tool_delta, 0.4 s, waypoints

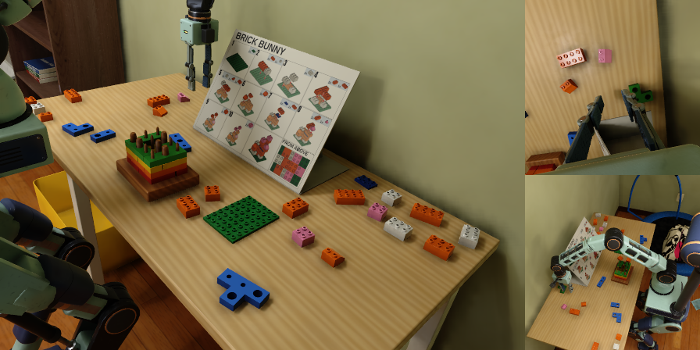R -161 447 1223, -1 100 -2, 72 2 70, 43. Base. Camera 539, 4 53 85, 100 -7 0

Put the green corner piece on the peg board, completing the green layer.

R500561517499500498500 B500500500
